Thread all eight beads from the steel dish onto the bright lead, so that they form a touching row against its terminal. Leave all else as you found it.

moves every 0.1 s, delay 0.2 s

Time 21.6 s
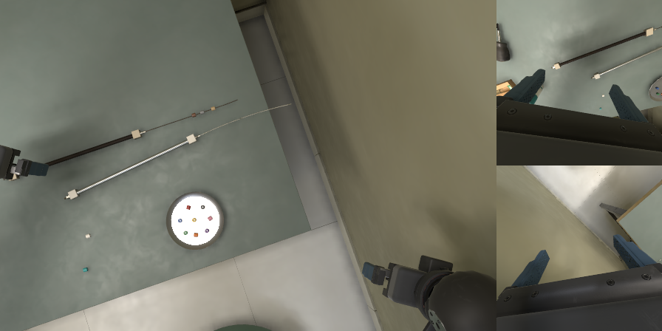C586 R563685214500600500403500525110e604676104 L399696262500600500597500475110e349639146

R501499499 L501498499
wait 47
R477505494500506505460e498500503 L510499498503507498460
R454511490500513510460e498500502 L521500498505514497460
R441513488499517512460e499499504 L531502497506517496460
R442512490498517512467e496499507 L538502498506517495500
R441512492497517512500e478506504 L542504498505517495460
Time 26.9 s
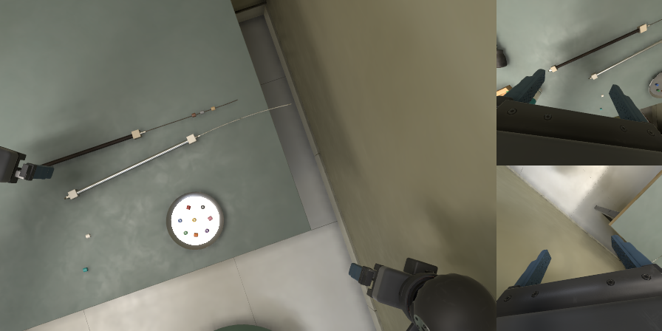C586 R551689212492600500407492536082e604676103 L404697262503600504593499463099e349640145

R440513494496518512500e457514498 L542505499505518495462
R439512496495518511500 L541507498506518495500
R442510499495518508500 L538510497506517495500
R445509510496518502500 L537516497506517495500
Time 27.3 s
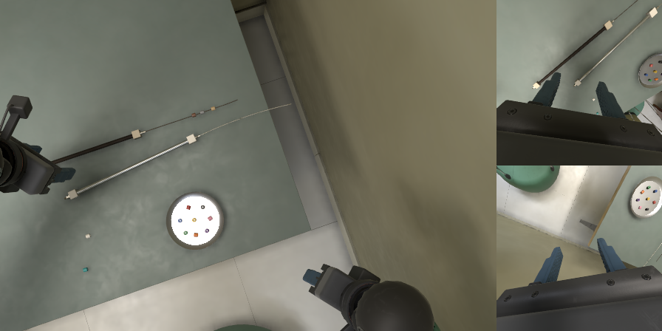C586 R529694210478597499419482556060e596679103 L419699262510599509582496444051e352642146

R452507522497518496500 L533521498506517495500
R454505530498517492500 L529527499506517495500
R453506530498518491500 L525530499506517495500
R454510530499518491500e452490535 L519526498506517495500
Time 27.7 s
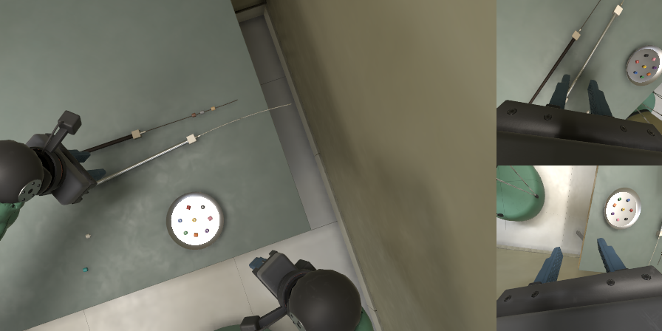C586 R507698214474597500437483575060e574682105 L433705261520597513566497425032e357646146

R456516528499518492500e456487534 L513518498506516496500
R461524525499517492500e471484536 L507508498504511498500
R467532520498517491500e483482538
R477531515498517491500e494483538 L501498499
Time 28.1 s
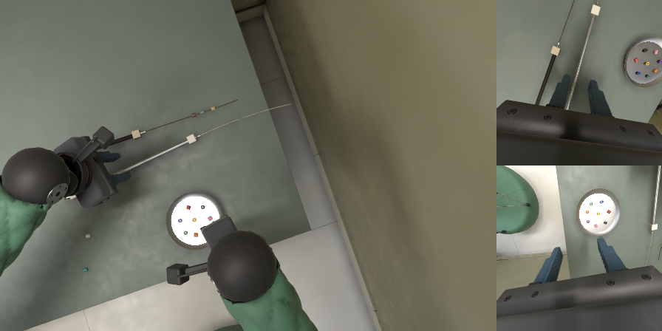C586 R488703227486599501456493590060e555679118 L441717261529594514546499411032e360650146

R486524511499517492500e498484534
R494512505500511495500e500489522
R499503501
hold
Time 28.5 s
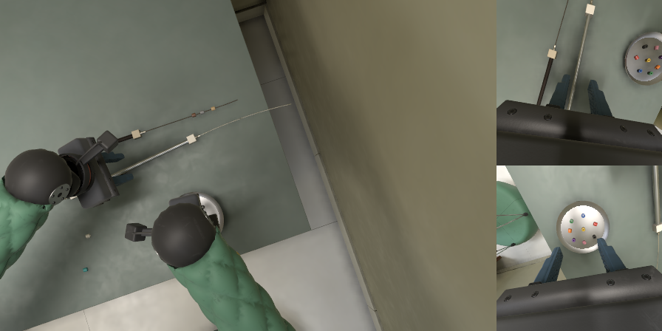C586 R477715234499600500479500598060e551673131 L442718261531594515542500409032e360650146

R501498498
hold
hold
L501498499
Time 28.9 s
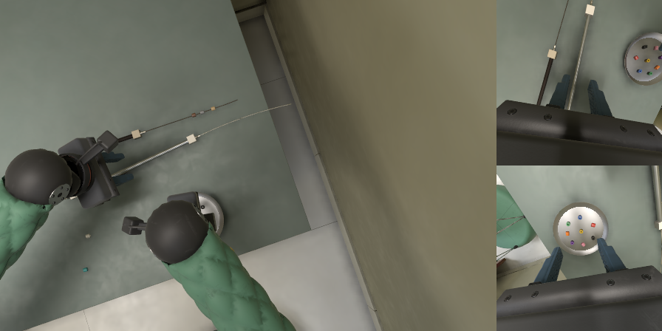C586 R476716234501600500482500598060e552672133 L442717261531594515543500409032e360649146

R502498499 L501497498
L501497498
hold
hold
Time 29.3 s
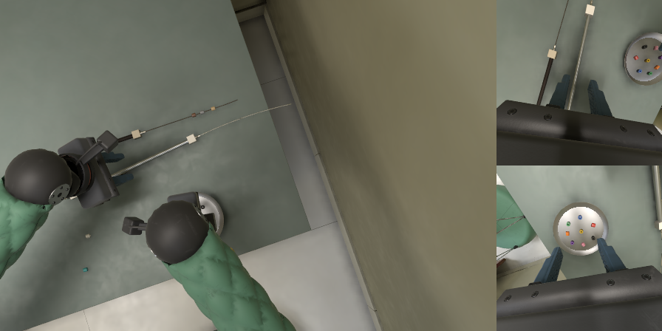C586 R477716234500600500482500598060e552672133 L442717261531594515543500409032e360649146

hold
hold
hold
hold
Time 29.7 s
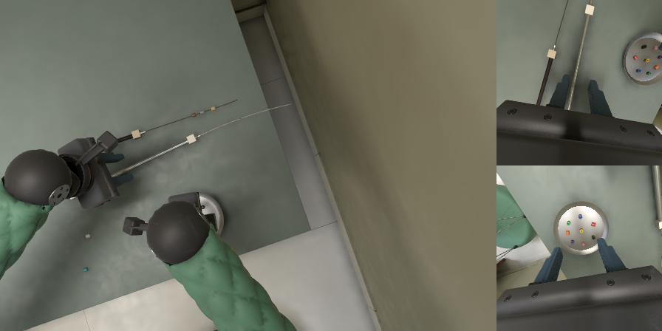C586 R477716234500600500482500598060e552672133 L442717261531594515543500409032e360649146

hold
hold
hold
hold
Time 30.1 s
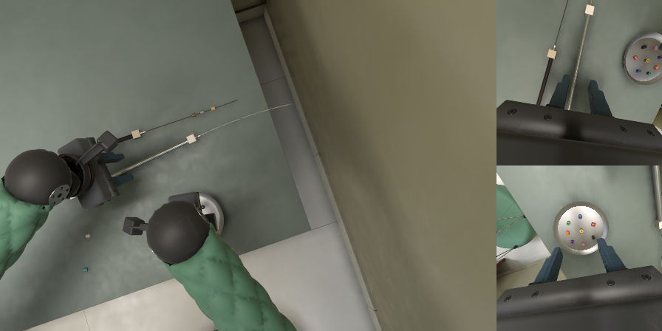C586 R477716234500600500482500598060e552672133 L442717261531594515543500409032e360649146

hold
hold
hold
hold
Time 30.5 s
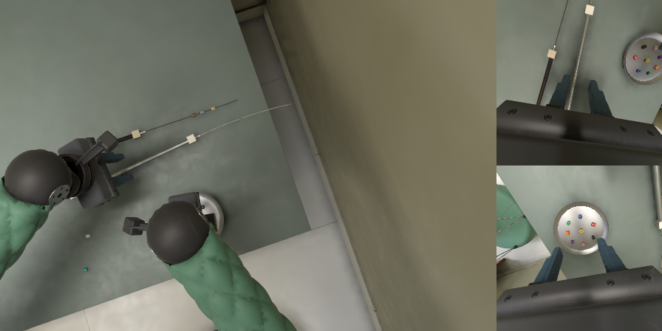C586 R477716234500600500482500598060e552672133 L442717261531594515543500409032e360649146

hold
hold
hold
hold
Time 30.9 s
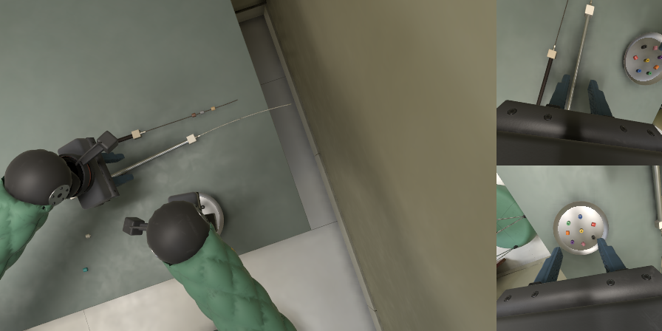C586 R477716234500600500482500598060e552672133 L442717261531594515543500409032e360649146

hold
hold
hold
hold
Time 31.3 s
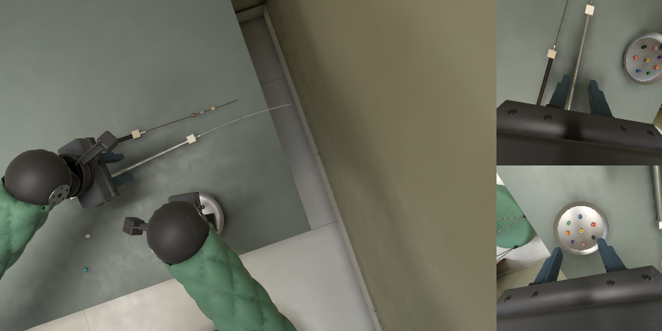C586 R477716234500600500482500598060e552672133 L442717261531594515543500409032e360649146

hold
hold
hold
hold
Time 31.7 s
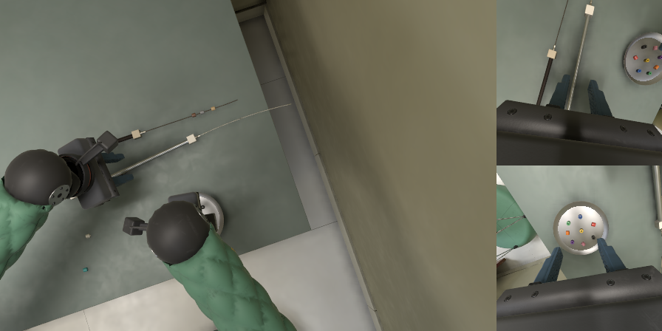C586 R477716234500600500482500598060e552672133 L442717261531594515543500409032e360649146

hold
hold
hold
hold
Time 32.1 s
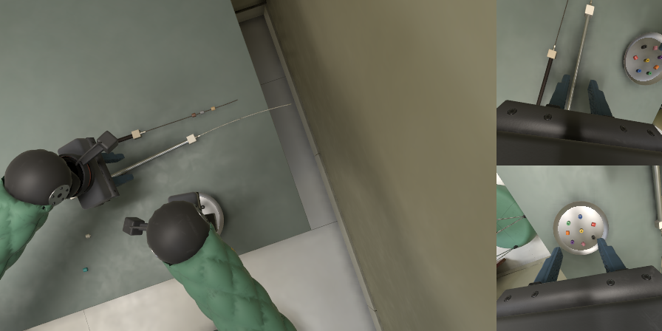C586 R477716234500600500482500598060e552672133 L442717261531594515543500409032e360649146

L503518502500500499500
L506536505
L506537504
L502521502
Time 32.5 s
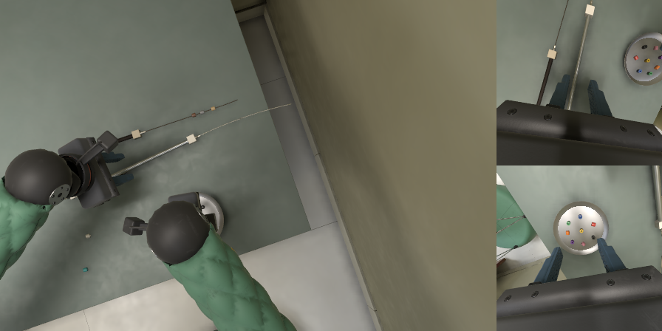C586 R477716234500600500482500598060e552672133 L442719261531594515542500409032e361650146

L500509499
hold
hold
L500498499500500500468
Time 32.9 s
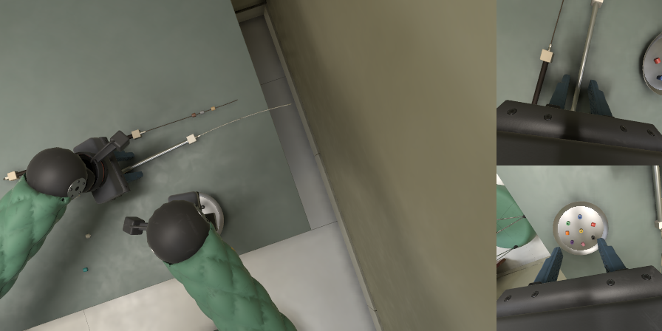C586 R477716235500600500482500598060e552672133 L443731263532594514542500409032e366654146

hold
hold
hold
hold
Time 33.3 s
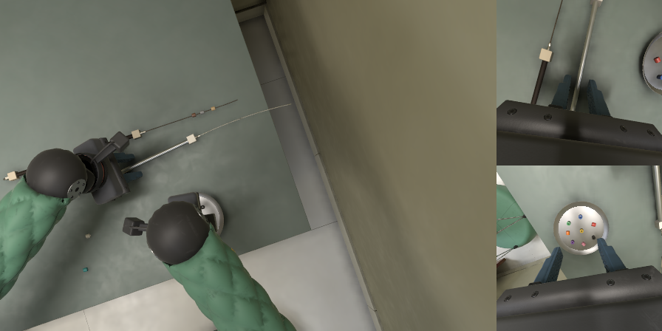C586 R477716234500600500482500598060e552672133 L443731263532594514542499409017e366654146

hold
hold
L501494499
L499488498
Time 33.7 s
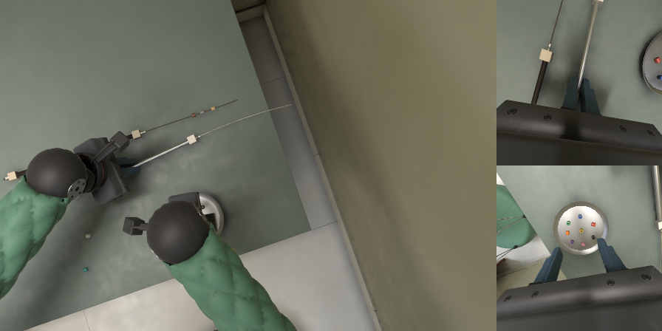C586 R477716234500600500482500598060e552672133 L443731263532594514542499409007e366654146

L491479497502502497500
L480474495503505493500
L465473492504507490500
R500498498 L456477490504509489500e470481481
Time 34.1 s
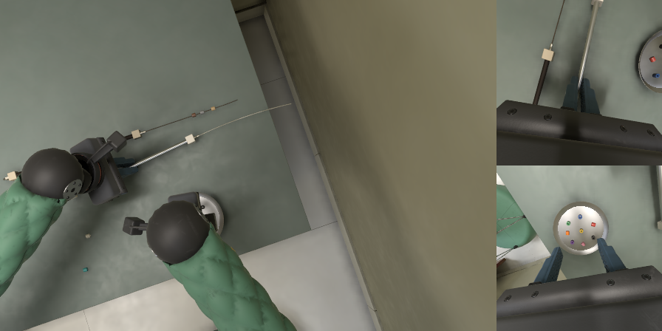C586 R477716234500600500482500598060e552672133 L442727262533593515542500409007e363652145

L452486489503510493500
L451494490501510497500
L454498491500509500500
R501502500500501501460 L460500491500508500500
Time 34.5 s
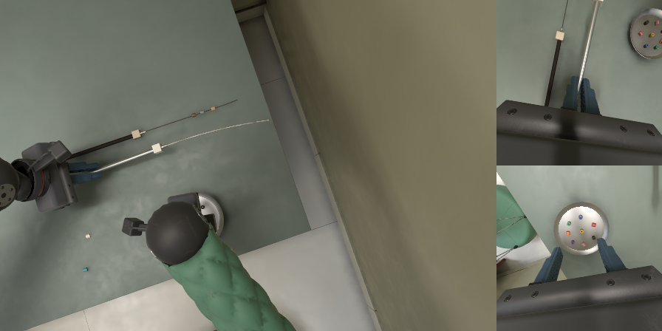C586 R476716234500600500482500598060e552672132 L426719259546588514530500405007e350644138

R498517502500504501460 L469499492500507500500
R496531503500506500464 L478499494500504500500
R496524502500504500500 L490499497500502500500
R499510501
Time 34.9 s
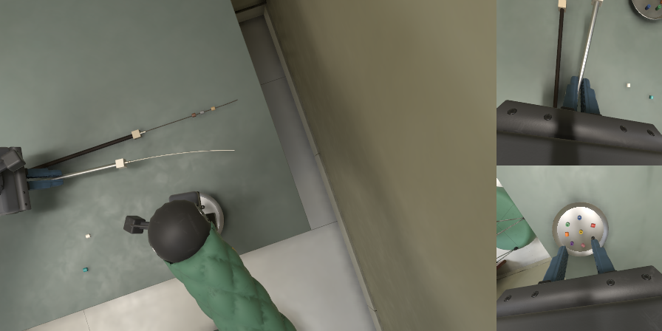C586 R476719235499600500485500599030e551672132 L409719256548587509519500402007e342637135

L501497499
hold
hold
hold
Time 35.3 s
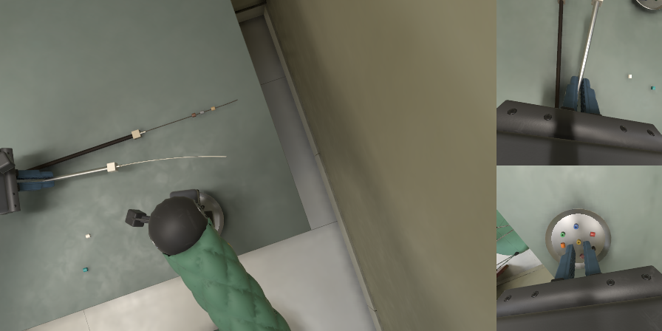C586 R475726236500600500488500599015e548672132 L406719256548587508517500401007e342636135

L500498499
hold
hold
hold
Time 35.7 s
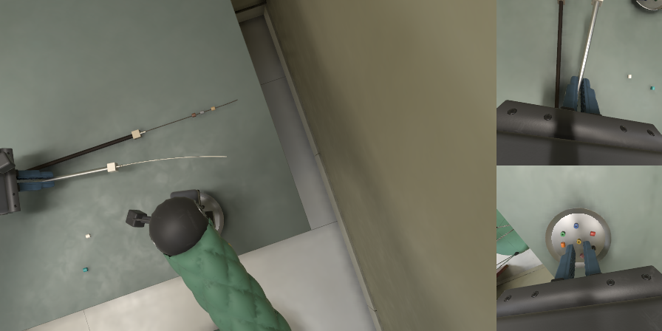C586 R475726236500600500488500599015e548672132 L406719255548587508517500402007e342636135

hold
hold
hold
hold
hold
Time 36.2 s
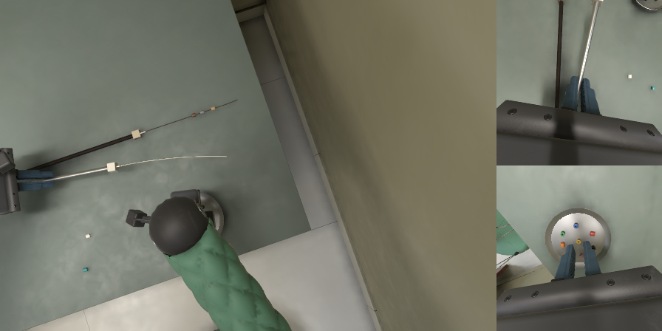C586 R475726236500600500488500599015e548672132 L406719256548587508517500401007e342636135

hold
hold
hold
hold
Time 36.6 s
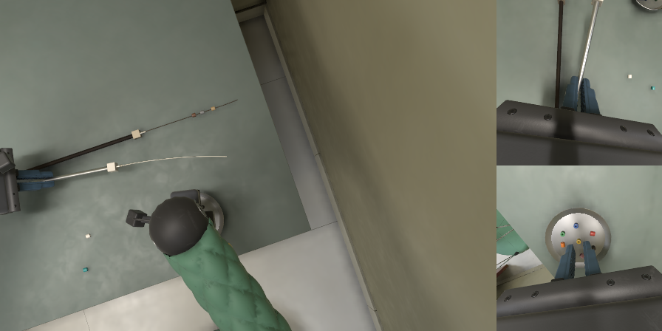C586 R475726236500600500488500599015e548672132 L406719256548587508517500402007e342636135

hold
R500503499
R500509499500501499500e496495507
R501510499e500495509
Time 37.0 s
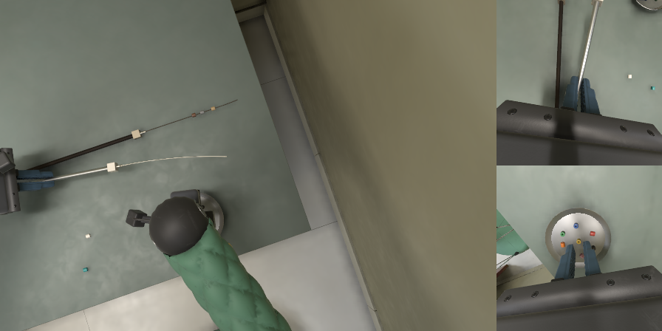C586 R475726236500600500488500599015e548672132 L406719256548587508517500402007e342636135

R501508499e503494511
R501505499e504494511
R501502499500500501492e504494511
hold
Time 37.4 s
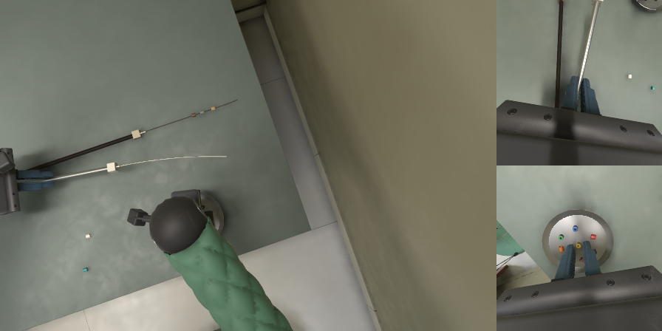C586 R475730236501600500489500599015e550672133 L406719255548587508517500402007e342636135

hold
R500498499500500500497
R501495499
R504477503500501505500
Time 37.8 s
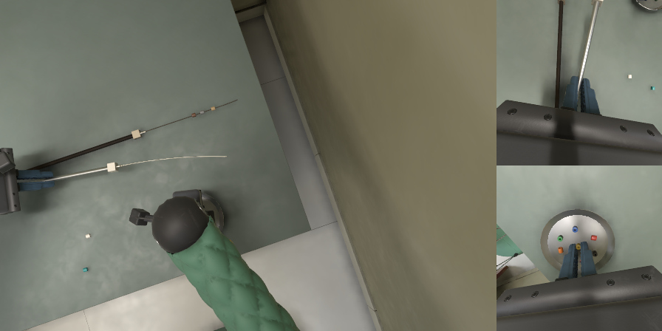C586 R475731236500600500489500599007e552671135 L406719256548587508517500402007e342636135

R510459508500503511500
R520453516500505517500e515500501
R527459522500506522500e517500501
R533466528499506525500e516499502
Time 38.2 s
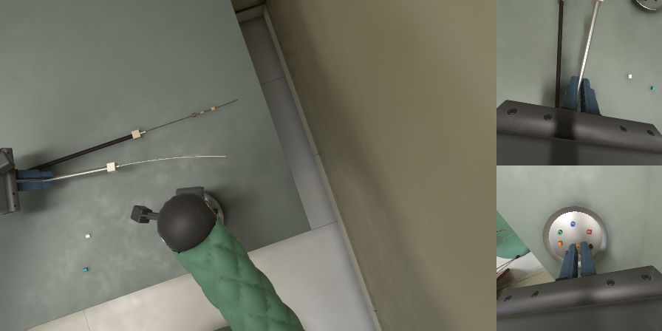C586 R476723238493600500491500600007e554672134 L406719256548587508517500401007e342636135

R535473531499506526500e512498504
R535478531499507525500
R531481527500507524500
R519488515500504516500
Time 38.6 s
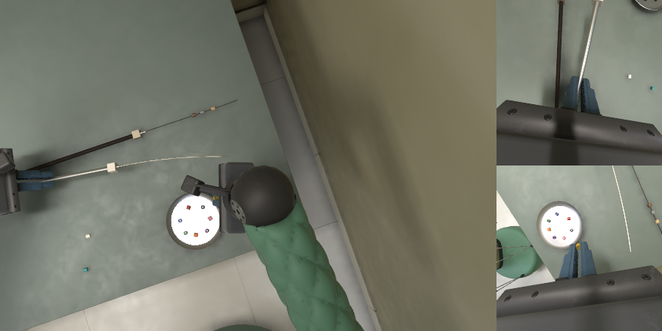C586 R490708250457590501501499600007e563672133 L406719255548587508517500402007e342636135

R508495505
hold
hold
hold
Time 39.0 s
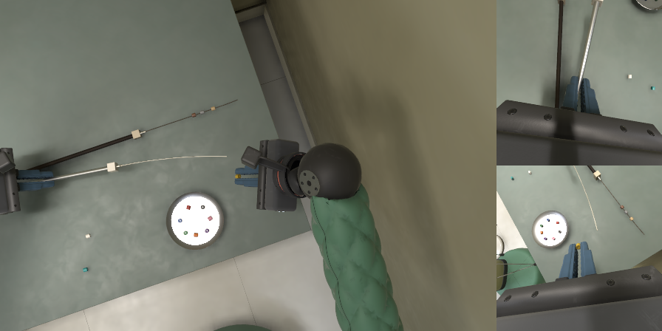C586 R497704256441581503506500600007e563672132 L406719256548587508517500402007e341636135

hold
hold
hold
hold
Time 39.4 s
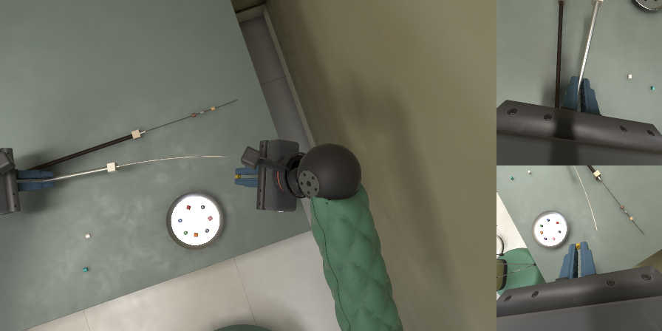C586 R497704256442581503506500600007e563672132 L406719256548587508517500401007e342636135

hold
hold
hold
hold
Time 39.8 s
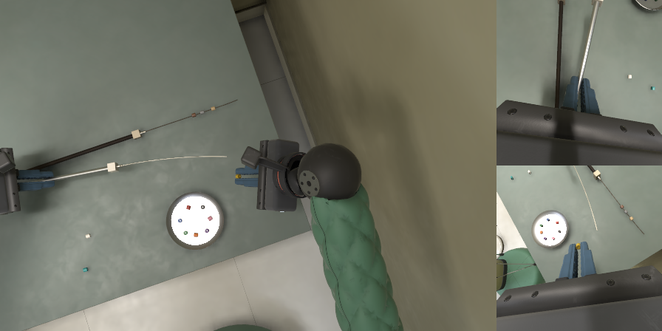C586 R497704256442581503506500600007e564672132 L406719256548587508517500401007e342636135

hold
hold
hold
hold
R500502504501500512500
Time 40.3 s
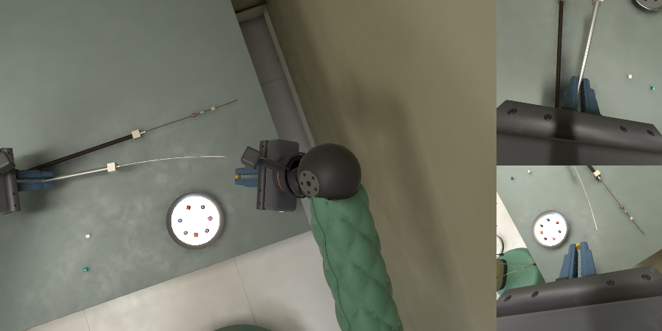C586 R497704256442581503506500600007e563672132 L406719256548587508517500401007e342636135

R501505508501500524500
R502509511501501530500
R501508513502501531500
R501509514502500531500
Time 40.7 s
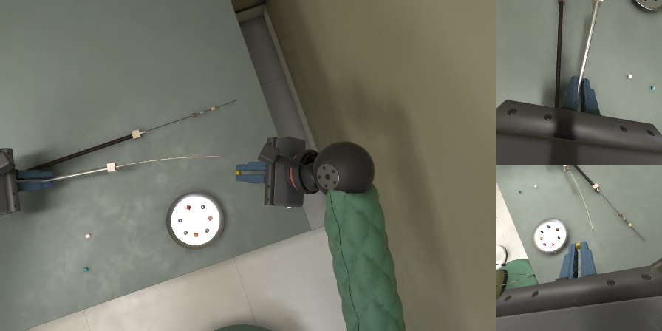C586 R497706258426567504505500600007e562673131 L406719255548587508517500402007e341636135

R500509514503500532500
R499507510502500531500
R496504504502501528500
R494500501501501519500
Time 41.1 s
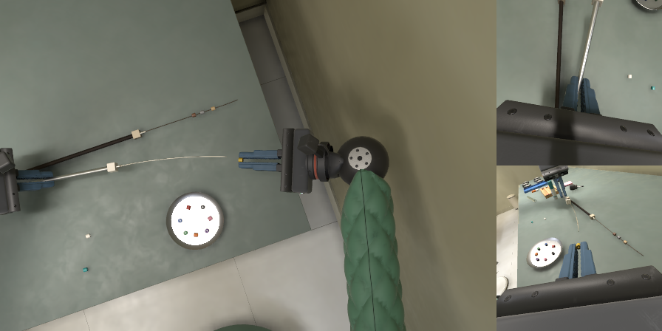C586 R497711264404528505505500600007e555670136 L406719256548587508517500402007e341636135

R492499499
R494497500
R496498499e505493511
hold
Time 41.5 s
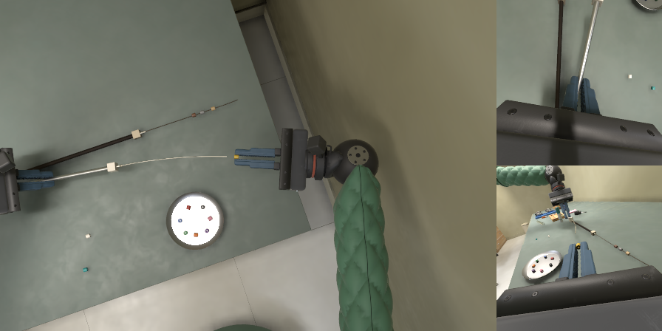C586 R494712266400506506506500600007e550667142 L406719256548587508517500402007e341636135

hold
hold
hold
hold
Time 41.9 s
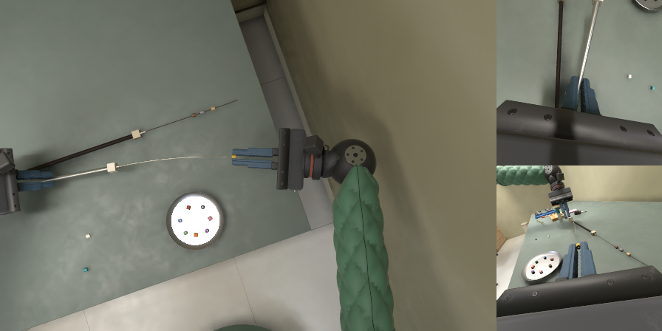C586 R494712266400507506506500600007e552666142 L406719255548587508517500402007e341636135

hold
R500497498
hold
hold
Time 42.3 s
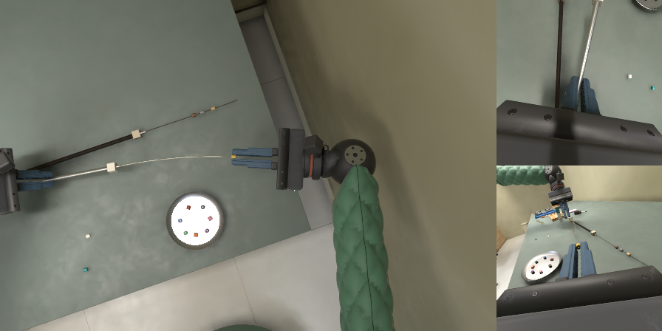C586 R494712266400507506506500600007e552666142 L406719255548587508517500402007e341636135

R501498498
hold
hold
hold
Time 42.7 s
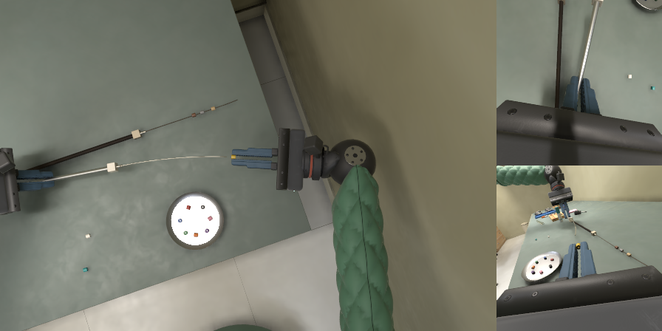C586 R494711266400507506506500600007e552667142 L406719256548587508517500402007e341636135

hold
hold
hold
hold
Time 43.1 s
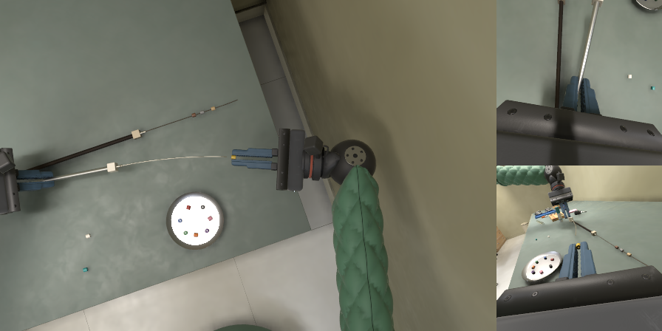C586 R494711265400507506506500600007e552667142 L406719256548587508517500402007e341636135

hold
hold
hold
hold
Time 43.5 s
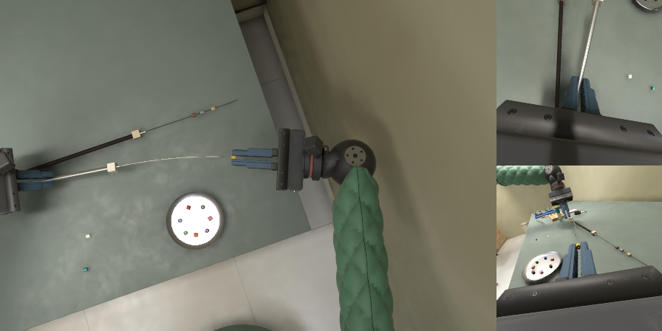C586 R494711265400507506506500600007e552667142 L406719256548587508517500402007e341636135

hold
R500496498
R499493498
R498492498
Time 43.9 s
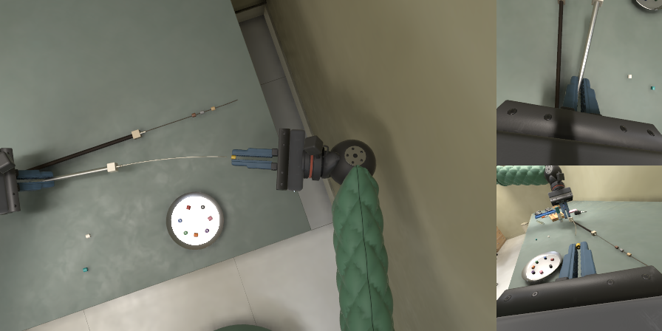C586 R494711265400507506506500600007e552667141 L406719256548587508517500402007e341636135

R498492498
R499492498
R499493498
R499495498
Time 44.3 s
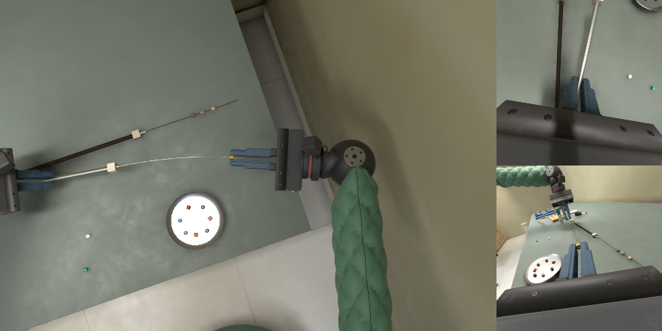C586 R493709265400507506506500600007e551668140 L406719255548587508517500402007e341636135

R498496499
R498497499
R497498499e504494510
R497499498e507495510
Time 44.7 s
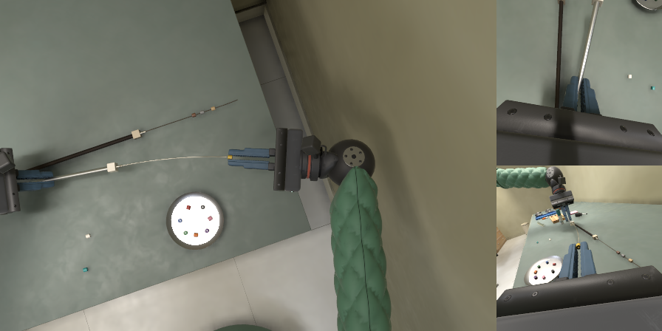C586 R492708265400507506506500600007e550668140 L406719256548587508517500402007e341636135

R498499499e507494510
R499499499e504494510
R498498499e500494510
R496498498
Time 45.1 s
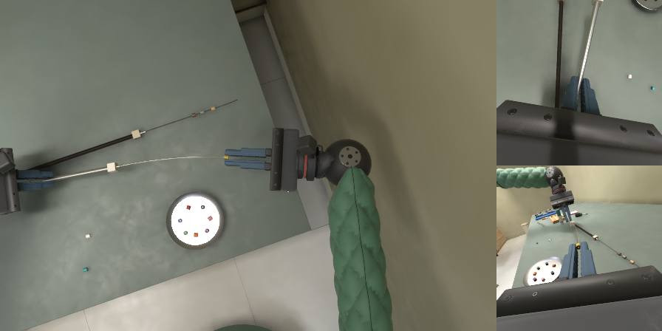C586 R490708265400507506506500600007e553668140 L406719256548587508517500402007e342636135

R495498499
R495499499
R495499499
hold
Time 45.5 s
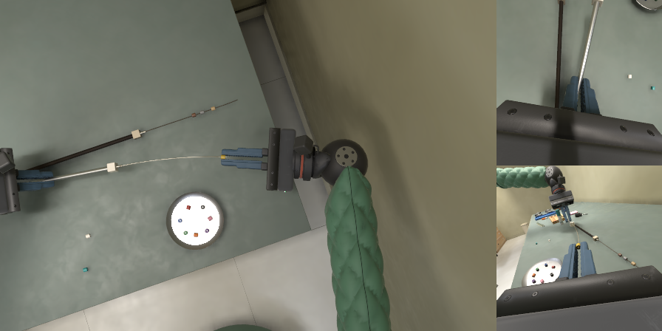C586 R489708265400507506506500600007e552668140 L406719255548587508517500402007e342636135

hold
R501498499
hold
hold
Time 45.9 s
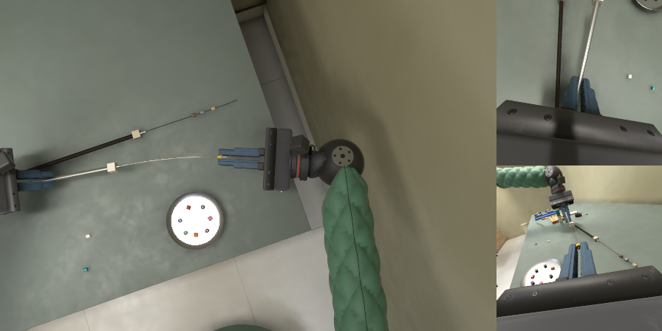C586 R487708265400507506506500600007e552667141 L406719256548587508517500402007e342636135

hold
hold
hold
hold
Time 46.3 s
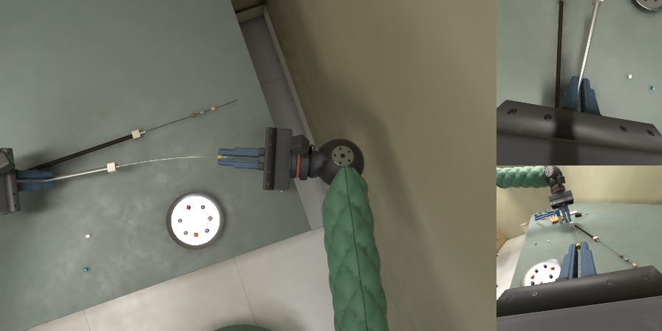C586 R487708265400507506506500600007e551667141 L406719256548587508517500402007e342636135

hold
hold
hold
hold
